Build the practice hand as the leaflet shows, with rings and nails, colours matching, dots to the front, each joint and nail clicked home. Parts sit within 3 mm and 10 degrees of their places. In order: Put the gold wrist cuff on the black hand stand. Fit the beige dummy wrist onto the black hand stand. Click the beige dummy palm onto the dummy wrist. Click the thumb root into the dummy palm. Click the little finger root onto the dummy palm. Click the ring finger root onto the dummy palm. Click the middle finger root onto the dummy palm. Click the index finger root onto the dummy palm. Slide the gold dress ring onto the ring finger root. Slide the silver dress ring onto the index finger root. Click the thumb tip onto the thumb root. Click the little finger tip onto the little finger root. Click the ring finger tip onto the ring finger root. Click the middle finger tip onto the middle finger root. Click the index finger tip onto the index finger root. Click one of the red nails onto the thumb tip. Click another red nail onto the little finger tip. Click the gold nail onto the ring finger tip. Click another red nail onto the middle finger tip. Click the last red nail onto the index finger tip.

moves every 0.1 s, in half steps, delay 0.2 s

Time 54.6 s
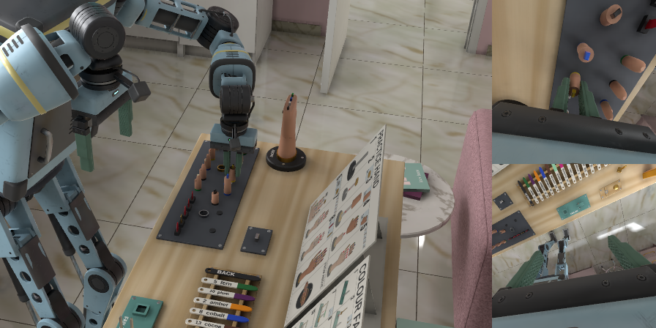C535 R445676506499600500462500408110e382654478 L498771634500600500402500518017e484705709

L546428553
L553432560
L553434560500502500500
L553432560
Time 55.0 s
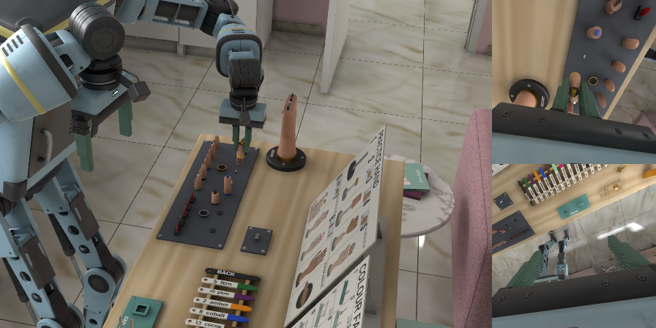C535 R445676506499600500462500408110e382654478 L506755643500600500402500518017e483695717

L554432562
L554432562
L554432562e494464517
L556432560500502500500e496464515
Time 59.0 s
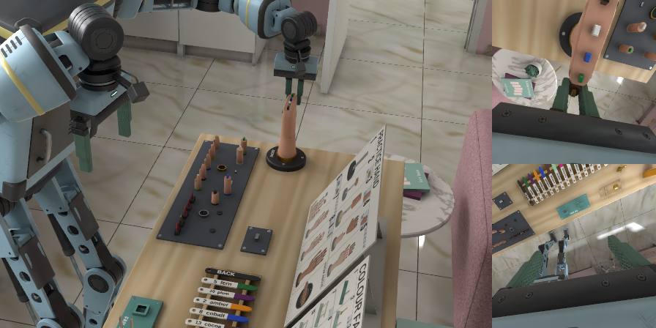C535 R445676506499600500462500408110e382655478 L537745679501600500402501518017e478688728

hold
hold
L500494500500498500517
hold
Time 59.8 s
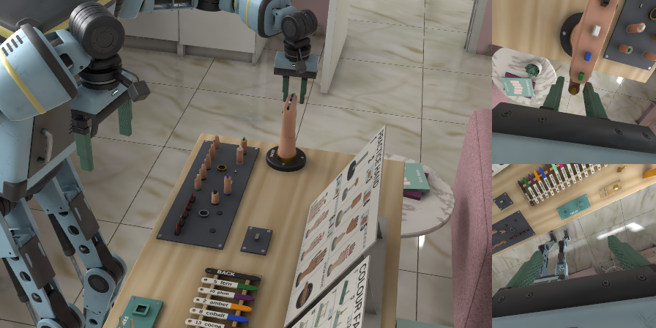C535 R445676506499600500462500408110e382655478 L537744679501600500401501517034e477687728

hold
L500476500e501486501
L500448500
L496422493
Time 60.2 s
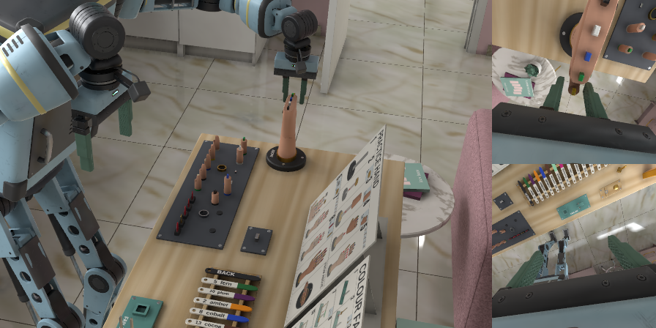C535 R445676506499600500462500408110e382655478 L537742679500600500401500517034e478686728

L490416487
L483434477500502500500
L476464467501504501500
L472488460501512501500
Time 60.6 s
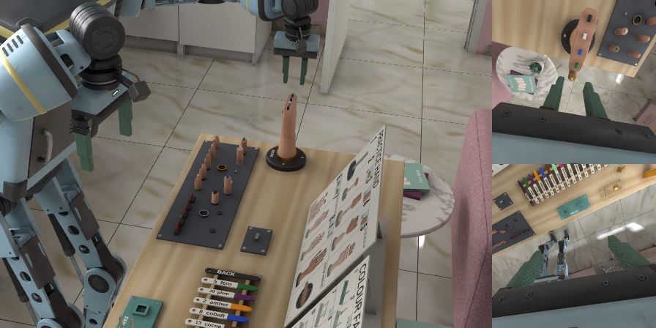C535 R445676506499600500462500408110e382655478 L535726676501600500402501518034e479682728

L470504457500520500500
L460522444500522500500
L450536431500522500503
L446542424499522501500e515516478
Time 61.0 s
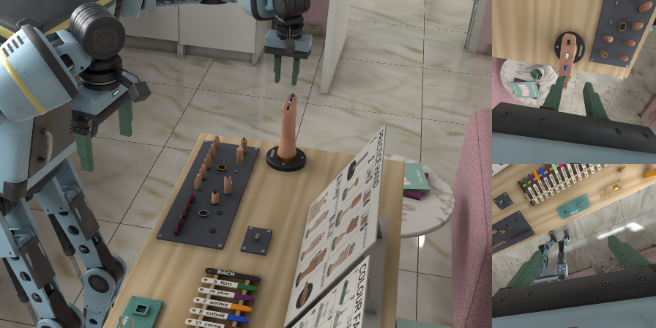C535 R445676506499600500462500408110e382655478 L528726666501600500405501530034e480683725

L447542426499522501500e517516472
L446542427500522500500e519522465
L445544426500522500500e519526459
L446542424499522501500
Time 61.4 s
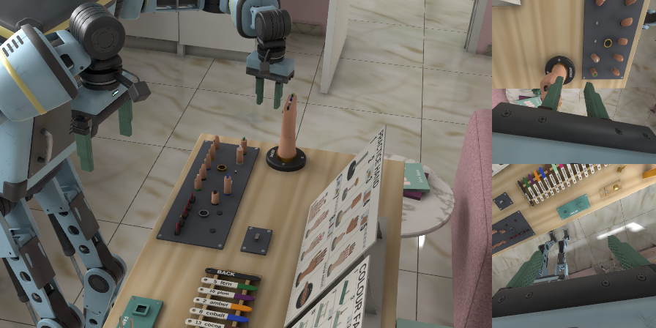C535 R445676506499600500462500408110e382655478 L516735649501600500411500545037e484687719

L447544426499520501500
L446544427500520500500
L446542424500522500500
L446542424500522500500
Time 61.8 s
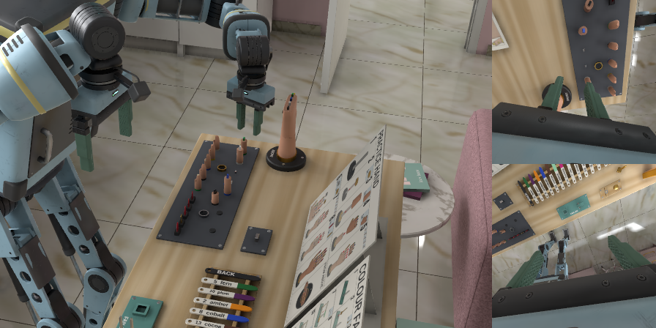C535 R445676506499600500462500408110e382654478 L505745633500600500419500559037e488694708

L449542427500522500500
L454536436500520500500
L460532447499516501500
L471528461499512501500
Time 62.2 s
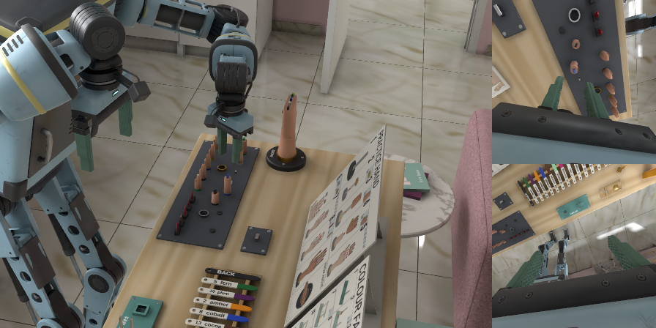C535 R445676506499600500462500408110e382654478 L493754617500600500430500572037e491701694

L481528474500508500500
L489534483500504500500e500512483
L492540489e497514489
L497528494e496510496
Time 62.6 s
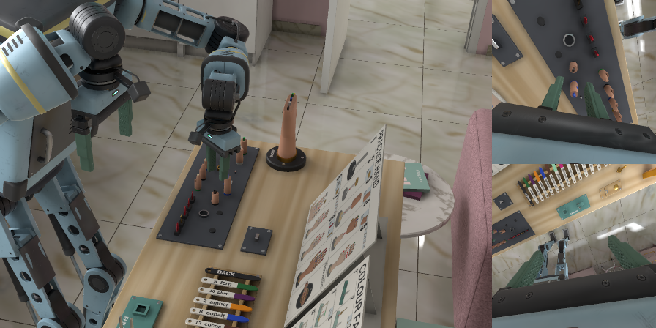C535 R445676506499600500462500408110e382654478 L488761610500600500435499576037e491705687

hold
hold
hold
L499518499
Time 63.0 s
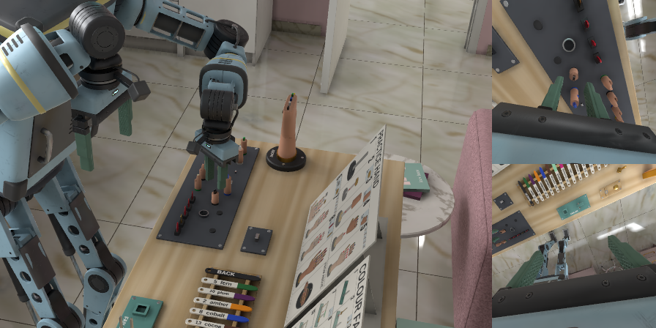C535 R445676506499600500462500408110e382654478 L488764610500600500435500576037e490706686

L499536499499498499500
L499546499
L500544500
L500536500
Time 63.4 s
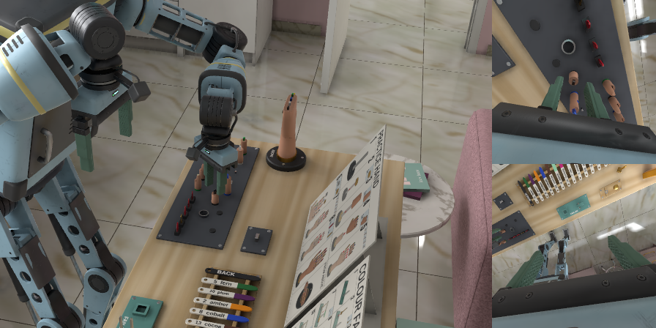C535 R445676506499600500462500408110e382654478 L488771609500600500434500576037e489709686

L501522499
L500510500
hold
hold
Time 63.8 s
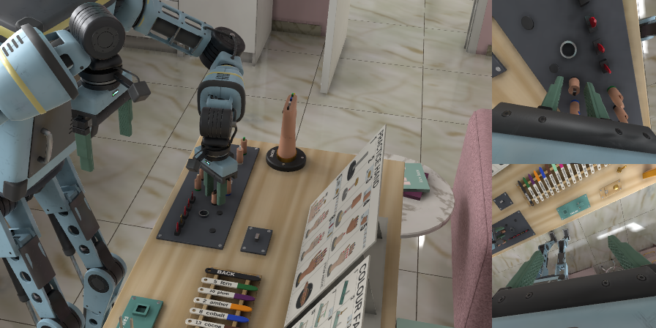C535 R445676506499600500462500408110e382654478 L488776609500600500435500576037e488712686

L500500500500500500463
hold
hold
hold
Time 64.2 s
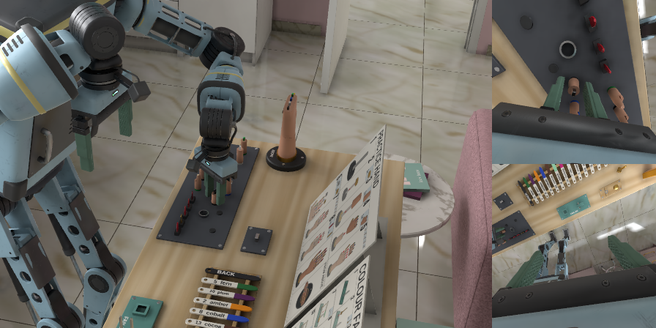C535 R445676506499600500462500408110e382654478 L488776609500600500435500576018e488712686

hold
hold
L500486500
L500468500
L506446506
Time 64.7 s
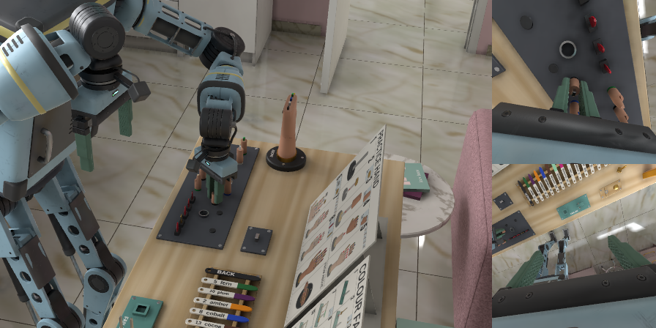C535 R445676506499600500462500408110e382654478 L488775609500600500435500576017e488711686

L513430513
L517436517500498500500
L519452520501496501500
L526462527501486501500
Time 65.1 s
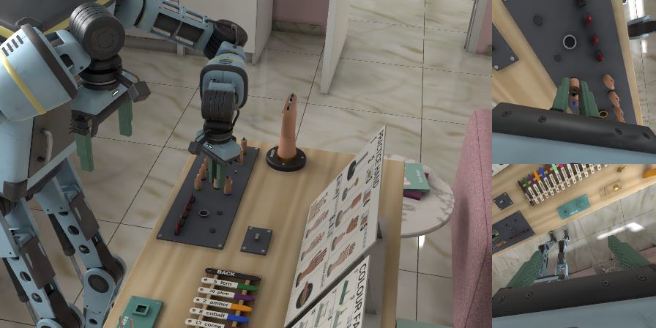C535 R445676506499600500462500408110e382654478 L490762612501600499434501575017e490705689

L536460535500478500500
L549456547500474500500
L560450559500474500500
L565444565500472500500
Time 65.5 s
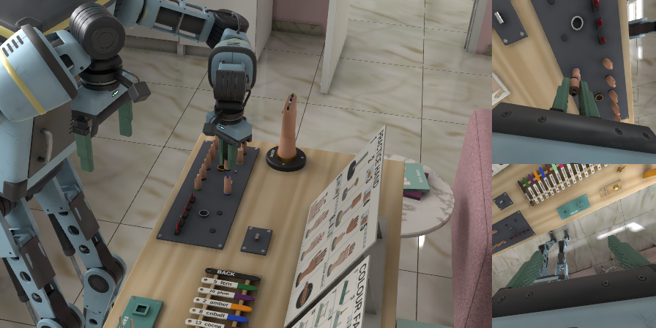C535 R445676506499600500462500408110e382654478 L498753620500600500424500565017e491700696

L565444565500472500500e495458549
L565446565500472500500
L565446565501472499500
L565444565501472499500
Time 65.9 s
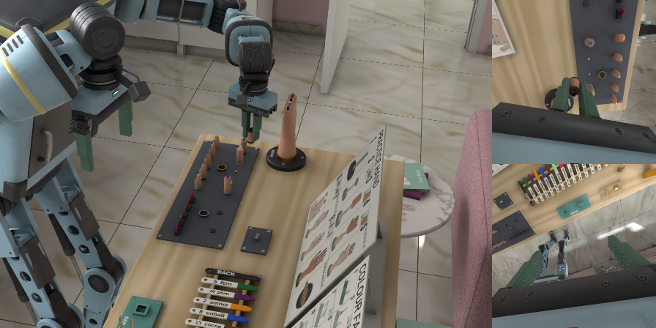C535 R445676506499600500462500408110e382655478 L512741634500600499412501547017e489692708

L565444565500474500500
L561450558500476500500
L553456552500478500500
L539472537501484499500
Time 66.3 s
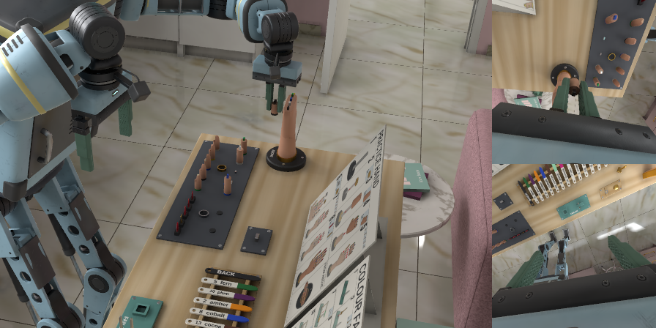C535 R445676506499600500462500408110e382655478 L526729648500600499404501529017e487686714

L522492523501490499500
L510512510
L506524503500498500500
L503520500
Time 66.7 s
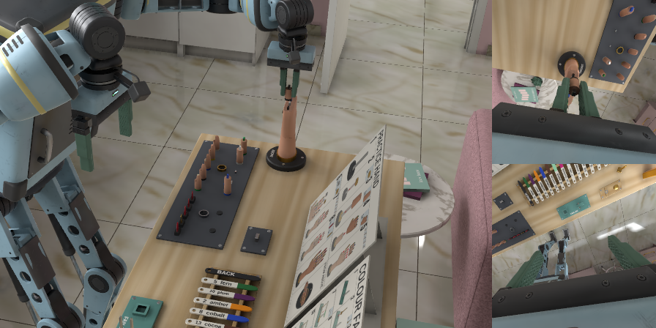C535 R445676506499600500462500408110e382655478 L532726654501600500402501520017e487685715

L500508500
hold
hold
hold
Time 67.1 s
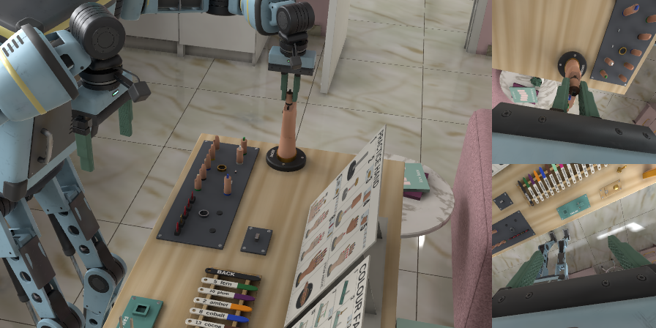C535 R445676506499600500462500408110e382655478 L533728654501600500402501520017e487686715

L499506499
L499514499501500501500
L499516499
L499514499
hold
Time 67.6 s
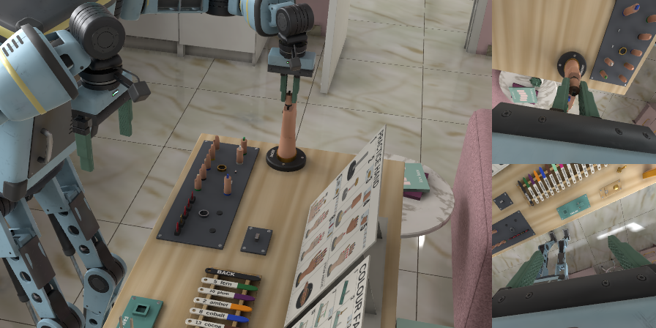C535 R445676506499600500462500408110e382655478 L532730654500600500402500520017e487686715

L500502500
hold
hold
L500508500
L500516500
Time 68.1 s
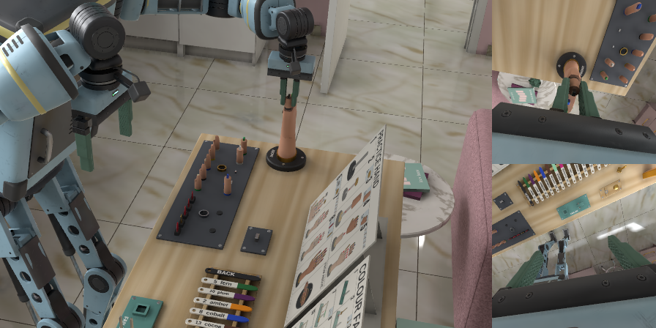C535 R445676506499600500462500408110e382655478 L532732654500600500402500520017e487687715

L500520500
L500526500
L500528500
hold
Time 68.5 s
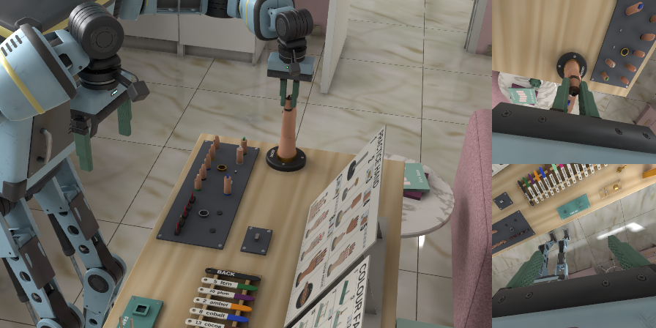C535 R445676506499600500462500408110e382654478 L532733654501600500402501520017e486687715

hold
hold
L500510500
L500498500e500492503
L500494500
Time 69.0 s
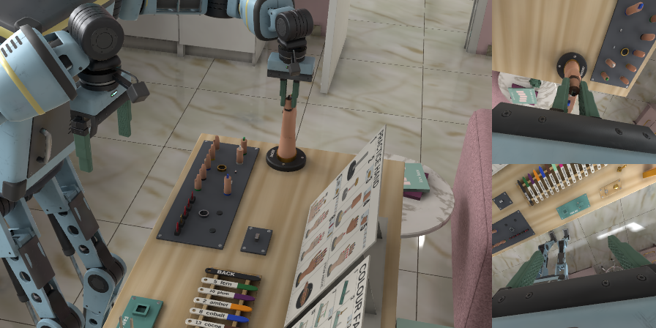C535 R445676506499600500462500408110e382655478 L532733654501600500402501520017e487687715

hold
hold
hold
L500494500500500500517
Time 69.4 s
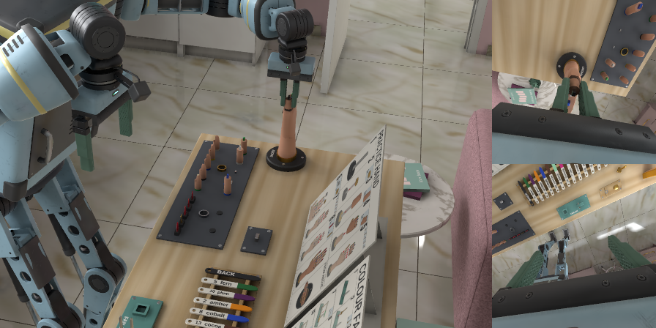C535 R445676506499600500462500408110e382655478 L532733654500600500402500520017e487686715

hold
hold
hold
hold
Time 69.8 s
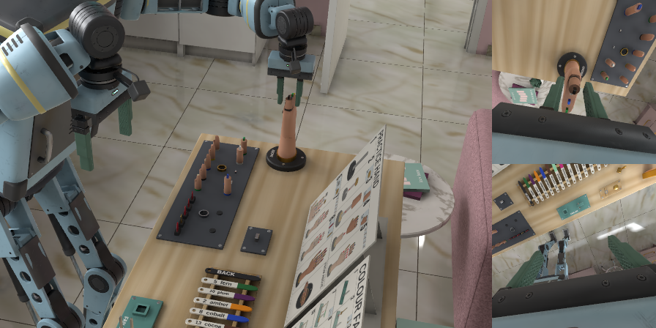C535 R445676506499600500462500408110e382654478 L532731654501600500402501520034e487686715

hold
hold
L497478500
L497452500
L489438500
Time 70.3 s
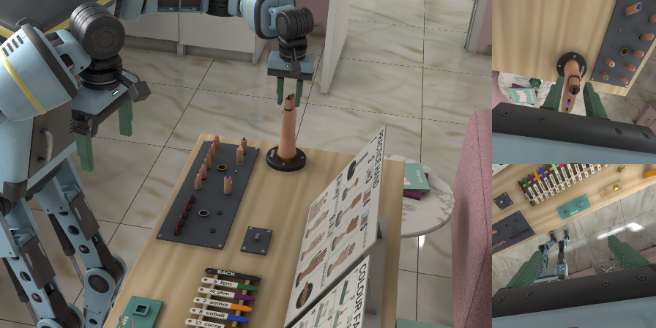C535 R445676506499600500462500408110e382655478 L532731654500600500402500520034e487686715

L475444502500500500503
L456480504
L441520505
L432552505500500503500
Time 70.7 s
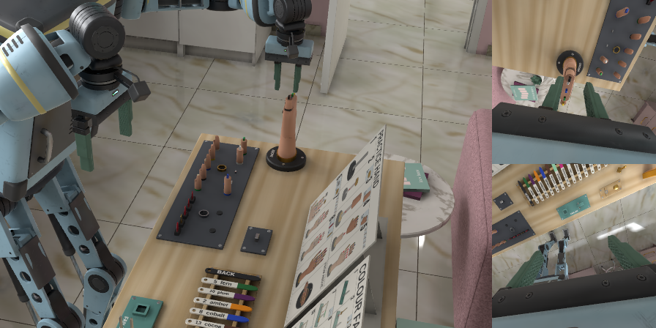C535 R445676506499600500462500408110e382654478 L528719654501600500402501520037e486682717

L433564503
L436572503
L442574503
L450576503e481514518
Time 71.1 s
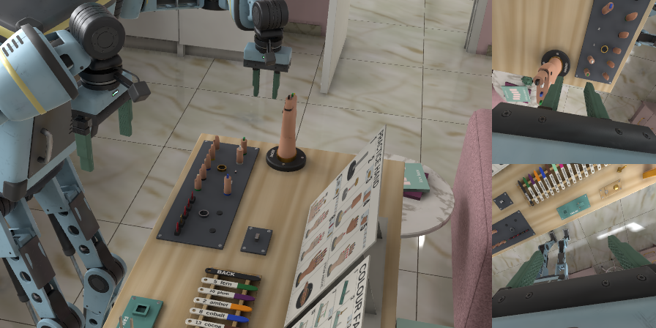C535 R445676506499600500462500408110e382655478 L514731654500600500402500520037e480687724

L460578502
L473576501
L484576501
L494564500
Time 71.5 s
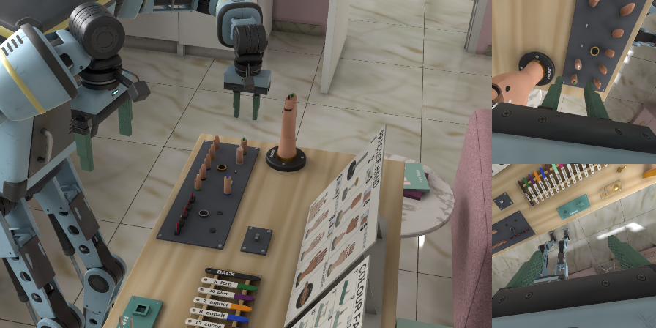C535 R445676506499600500462500408110e382654478 L504748655500600500402500520037e477691727

L497550500
L499526499
hold
L500500500
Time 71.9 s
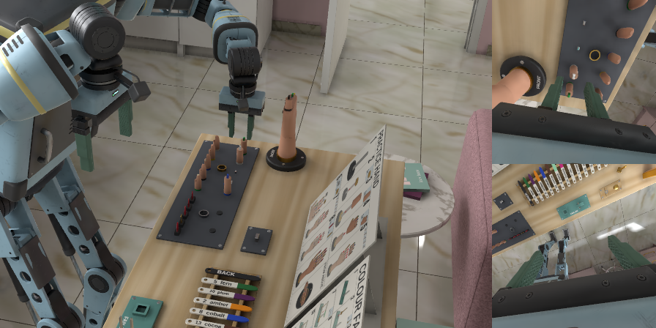C535 R445676506499600500462500408110e382654478 L502760655500600500402500520037e476695727

hold
L501504501
L501518501
L501534501
L500544500
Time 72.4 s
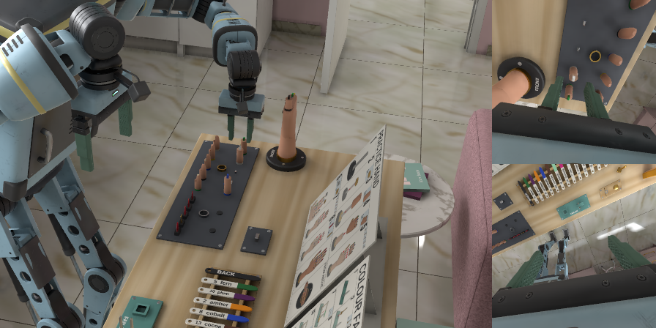C535 R445676506499600500462500408110e382654478 L503761655500600500402500520037e476695726

L500546500
L500536500
L500522500
L500510500
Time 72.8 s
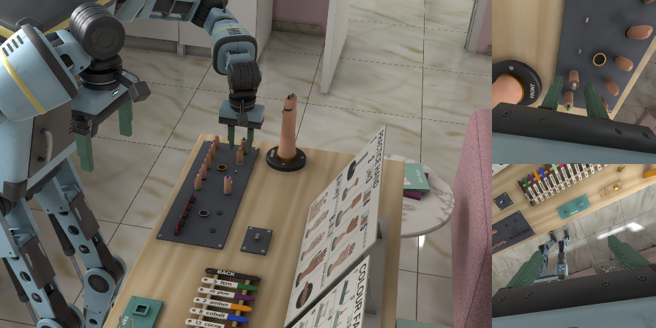C535 R445676506499600500462500408110e382655478 L503771655500600500402500520037e476699725

hold
hold
L500500500500500500463
hold
hold
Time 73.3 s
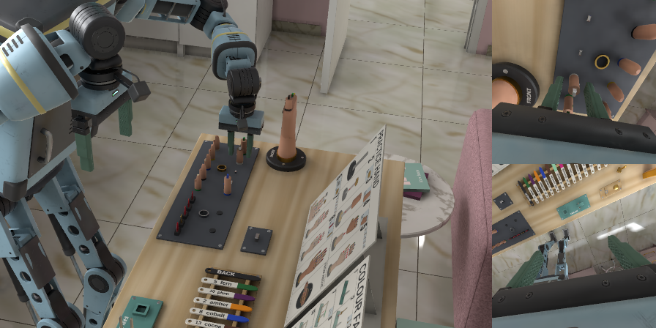C535 R445676506499600500462500408110e382654478 L503773655500600500402500520037e476699725

hold
hold
hold
hold
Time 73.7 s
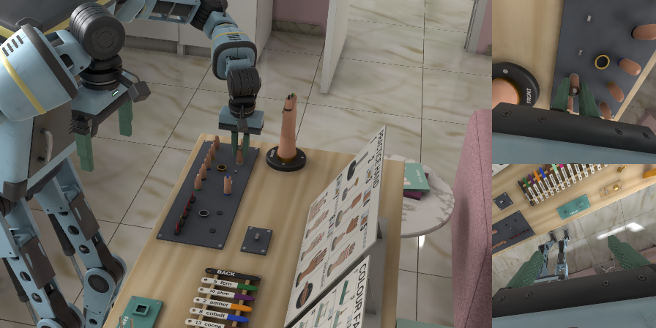C535 R445676506499600500462500408110e382654478 L503773655500600500402500520017e476699725

hold
L500486500
L500470500
L500448500
L500432500
L507412502e507462507
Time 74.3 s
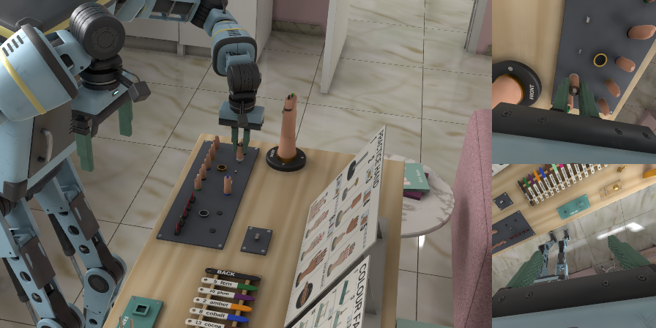C535 R445676506499600500462500408110e382654478 L503767655500600500402500520017e476697726

L514404503
L527402502
L538408505
L551414506
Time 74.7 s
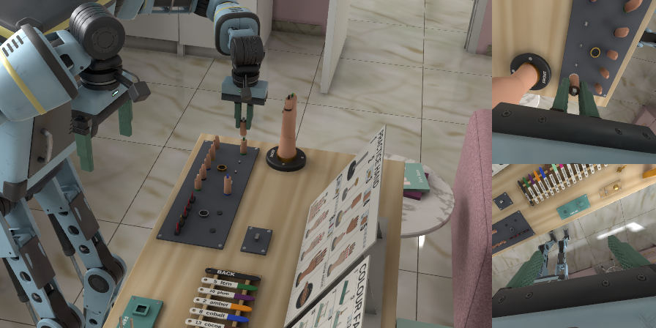C535 R445676506499600500462500408110e382655478 L506746656500600500402500520017e477689727

L561420508
L566422508
L571426510
L569436508
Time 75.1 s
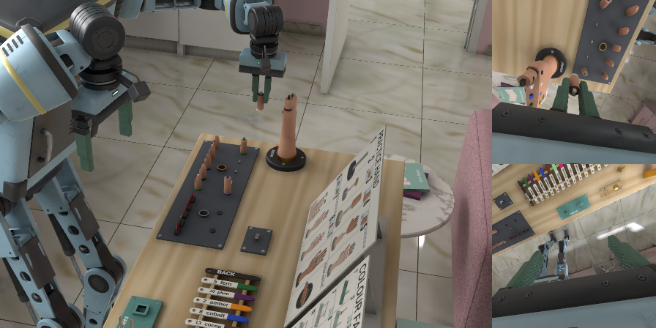C535 R445676506499600500462500408110e382655478 L518728657499600499402500520017e481684724

L564450508
L548488506
L531528503
L516542502e499506499
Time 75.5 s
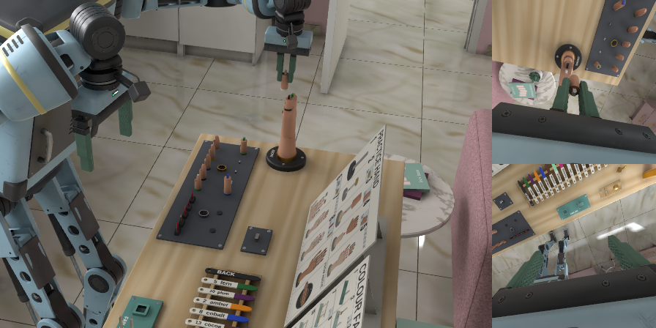C535 R445676506499600500462500408110e382654478 L532718659499600499402499520017e485682718

L504532501
L500516500
hold
L500502500
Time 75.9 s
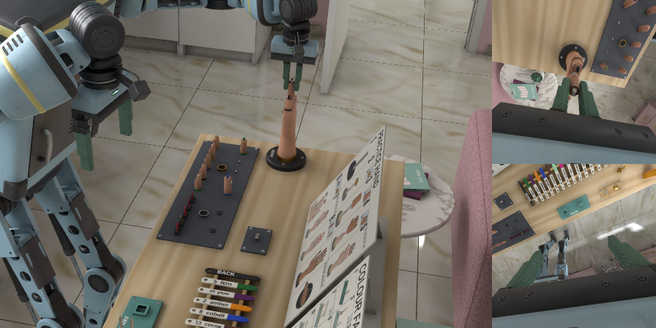C535 R445676506499600500462500408110e382654478 L534725660500600500402500520017e485683718

hold
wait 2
L500506500
L500512500
L500516500
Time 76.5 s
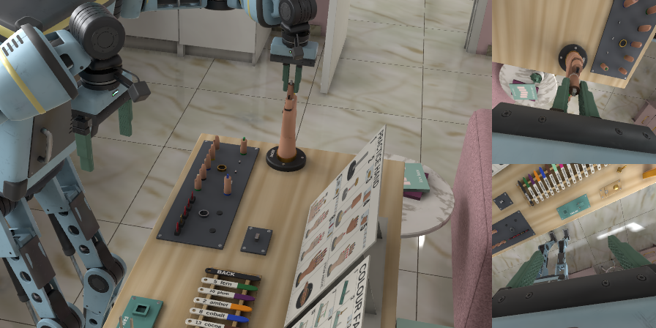C535 R445676506499600500462500408110e382654478 L534726659500600500402500520017e485683718

L500514500
hold
hold
hold
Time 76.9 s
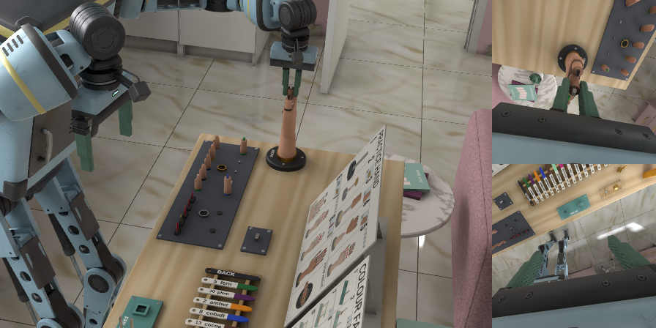C535 R445676506499600500462500408110e382654478 L534728660500600500402500520017e485684718

L500508500
L500516500
L500520500
L500526500
L500528500
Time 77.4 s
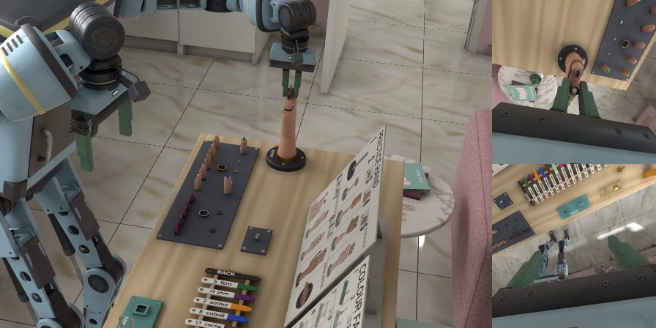C535 R445676506499600500462500408110e382654478 L534729659500600500402500520017e485685718

hold
hold
hold
L500510500
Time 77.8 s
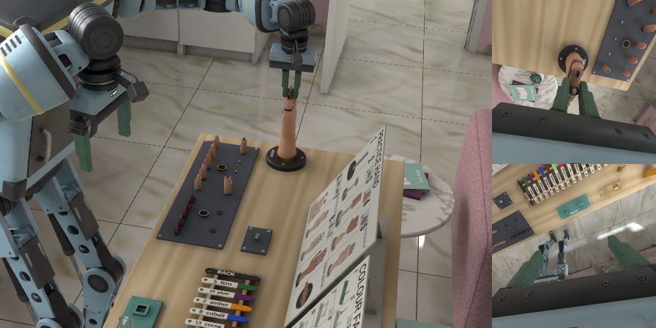C535 R445676506499600500462500408110e382654478 L534729659501600500402501520017e485685718

L500498500
L500494500
hold
hold
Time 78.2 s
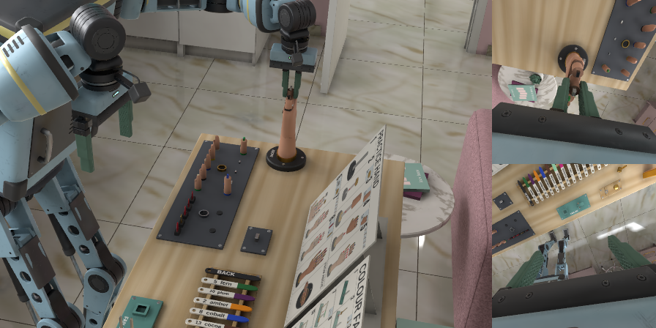C535 R446676506499600500462500408110e382654478 L534729659500600500402500520017e485685718

hold
L500494500501500501517
hold
hold
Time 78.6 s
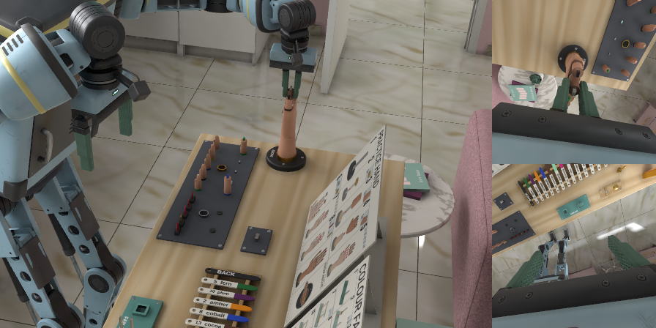C535 R445675506499600500462500408110e382654478 L534729660500600500402500520023e485685718

hold
hold
hold
hold
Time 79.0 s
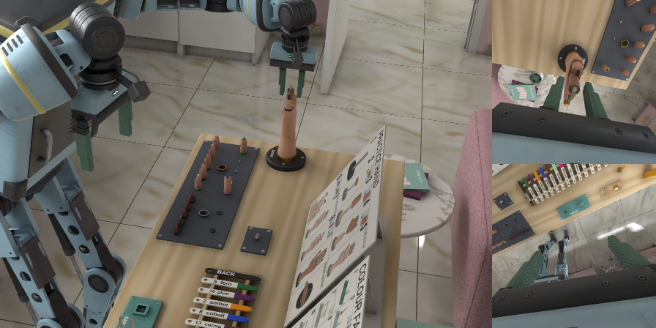C535 R445676506499600500462500408110e382654478 L534728660500600500402500520034e485685718

L500476500
L499450499
L490436490
L479444478
L465478464
